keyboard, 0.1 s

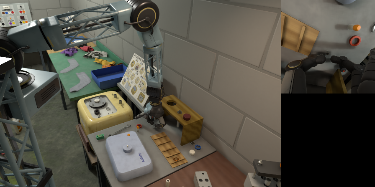R 90 849 1011, 2 100 9, -75 -4 66, 12, tips 0 -19 158, 30 125 157, 0 17 160, -30 121 160. Camera 878, 0 52 85, 100 0 0

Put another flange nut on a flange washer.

> f5 s1 x1
